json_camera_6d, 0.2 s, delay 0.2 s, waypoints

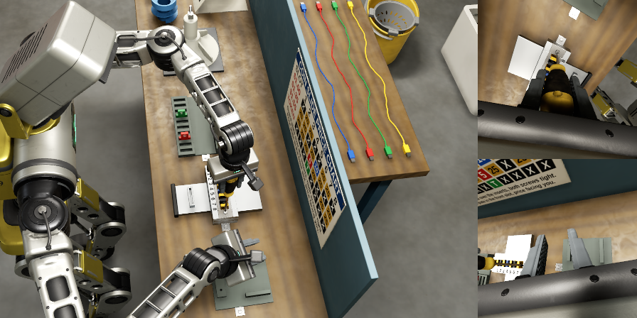R 41 212 1228, 56 -2 83, 36 90 -23, 30. L -22 65 1307, -8 52 85, -92 29 -27, 33. Base. Camera 2166, 8 -53 -85
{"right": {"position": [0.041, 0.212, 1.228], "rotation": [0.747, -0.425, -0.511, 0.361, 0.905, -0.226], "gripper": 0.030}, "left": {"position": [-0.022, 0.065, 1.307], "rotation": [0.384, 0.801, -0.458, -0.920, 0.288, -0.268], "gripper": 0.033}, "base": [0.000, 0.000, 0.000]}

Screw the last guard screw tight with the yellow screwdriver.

{"right": {"position": [0.042, 0.212, 1.227], "rotation": [0.747, -0.426, -0.511, 0.361, 0.905, -0.226], "gripper": 0.030}, "left": {"position": [-0.023, 0.063, 1.308], "rotation": [0.776, 0.566, -0.277, -0.625, 0.639, -0.448], "gripper": 0.000}, "base": [0.000, 0.000, -0.001]}
